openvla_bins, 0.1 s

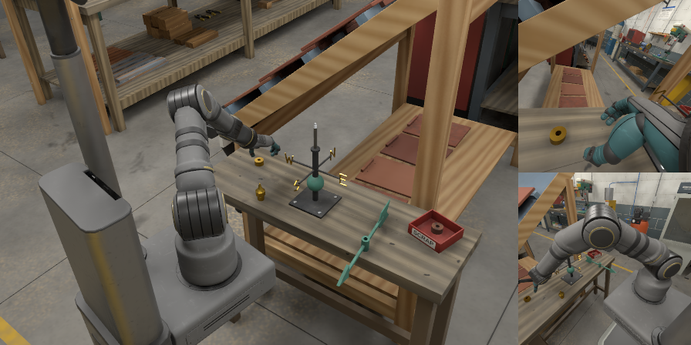R 12 -63 1665, -2 50 86, 98 -16 12, 50, tips 13 8 104, 18 70 105, 3 70 105. Base. Camera 1758, -6 -81 -58

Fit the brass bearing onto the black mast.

127 129 137 128 125 126 157 128 128 128 128 128 128 128 128 128 128 128 128
